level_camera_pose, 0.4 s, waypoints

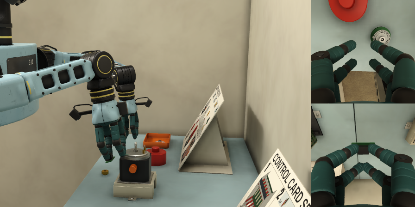R -98 312 971, 20 98 -3, 10 1 100, 12, tips 19 -13 130, 19 15 130, -19 5 130, -19 -5 130. L -89 394 1454, 10 99 2, -10 3 -99, 22, tips 19 19 131, 19 -19 131, -19 -19 131, -19 19 131. Base. Camera 513, 0 19 98, 100 -1 0
R476578493520598497510501600012t500500500i500500500m500500500r500500500 L478598613510599502490503401022t500500500i500500500m500500500r500500500 B500500500

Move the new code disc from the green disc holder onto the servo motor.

R476578493520598497510501600000t500516493i496475487m500478486r500522486 L474606601500600501490501401022m500500499
